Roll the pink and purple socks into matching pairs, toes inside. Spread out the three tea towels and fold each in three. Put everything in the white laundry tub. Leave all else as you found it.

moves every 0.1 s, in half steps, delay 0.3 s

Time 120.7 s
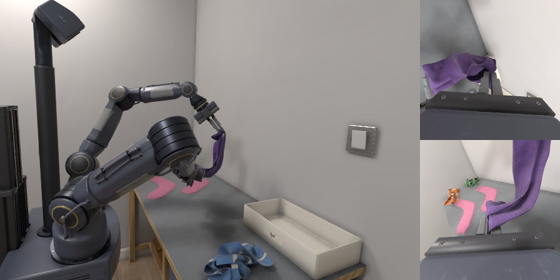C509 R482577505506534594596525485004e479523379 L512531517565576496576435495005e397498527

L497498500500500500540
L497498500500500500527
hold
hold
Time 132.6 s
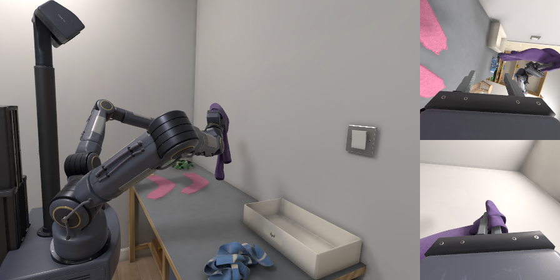C509 R504508507506449586487414450004e478520384 L458560562560542432528409469066e362515557

hold
hold
hold
hold
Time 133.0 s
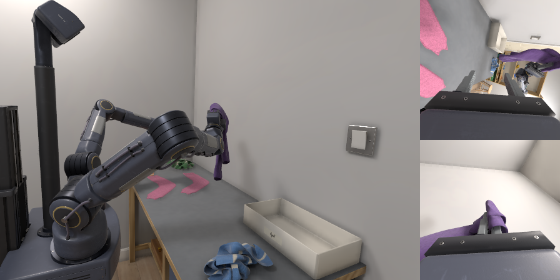C509 R504508507506449586487414450004e478520384 L458560562560542432528409469066e362515557

hold
hold
hold
hold
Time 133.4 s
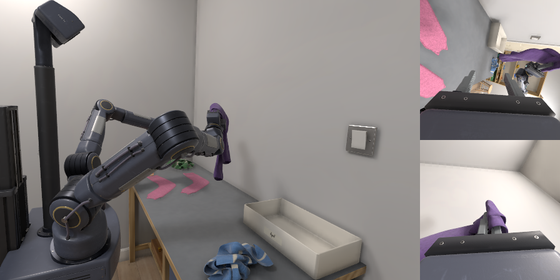C509 R504508507506449586487414450004e478520384 L458560562560542432528409469066e362515557

hold
hold
hold
hold
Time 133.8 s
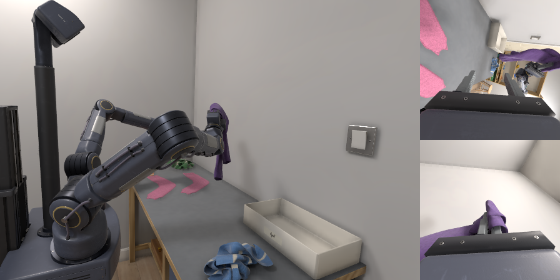C509 R504508507506449586487414450004e478520384 L458560562560542432528409469066e362515557

hold
hold
hold
hold
